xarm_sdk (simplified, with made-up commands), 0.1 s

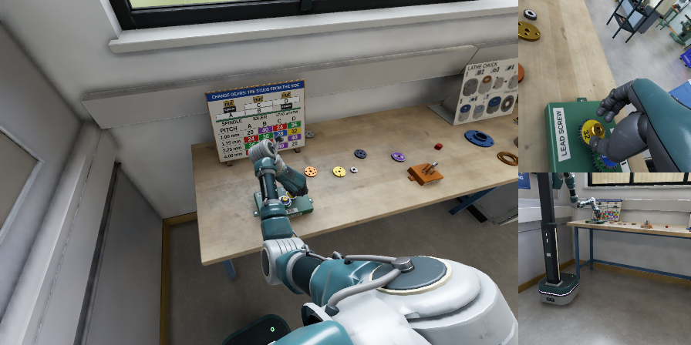R 468 -338 941, -2 -10 -99, -72 -69 8, 28, tips 15 23 124, 23 67 126, 6 65 125, -10 42 58, -22 41 53. Base. Head -25 51. Camera 124 -34 1601, 57 -26 -78, -42 -91 0
arm.set_servo_cartesian([468.0, -337.6, 941.2, 175.2, -3.6, -46.1])
arm.set_gripper_position(248)
arm.move_thumb(15.5, 22.8, 124.4)
arm.move_index(23.2, 66.8, 125.6)
arm.move_middle(6.2, 65.0, 124.9)
arm.move_ring(-10.1, 41.6, 57.9)
arm.move_little(-21.8, 40.8, 52.9)
base.move(0.0, 0.0, 0.0)
head.move(-24.6, 51.2)

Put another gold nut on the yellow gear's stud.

arm.set_servo_cartesian([466.2, -337.6, 941.6, 175.2, -3.5, -19.8])
arm.set_gripper_position(280)
arm.move_thumb(15.4, 22.9, 124.4)
arm.move_index(23.7, 68.4, 125.6)
arm.move_middle(6.2, 68.9, 125.1)
arm.move_ring(-10.1, 40.1, 63.1)
arm.move_little(-21.6, 39.8, 55.7)
base.move(-0.1, 0.0, 0.0)
